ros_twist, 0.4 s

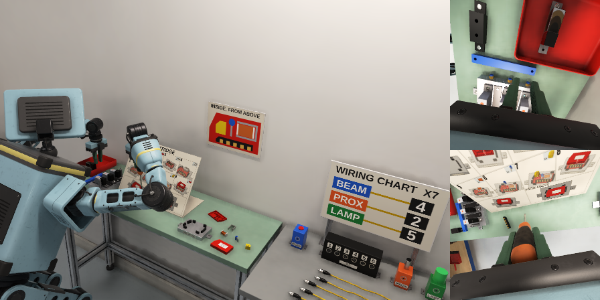R 380 -294 249, 26 21 -94, 6 -98 -20, 29. L 513 144 103, 0 -1 -100, 100 1 0, 22. Base. Camera -694 -1318 979, 81 44 -40, 50 -86 6

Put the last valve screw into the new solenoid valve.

right_twist: {linear: {x: 0.000, y: 0.000, z: 0.000}, angular: {x: 0.00, y: 0.00, z: 0.00}}
right_gripper: {position: 0.000}
left_twist: {linear: {x: 0.055, y: 0.255, z: -0.002}, angular: {x: 0.01, y: 0.01, z: 0.00}}
left_gripper: {position: 0.022}
cmd_vel: {linear: {x: 0.000, y: 0.000}, angular: {z: 0.000}}
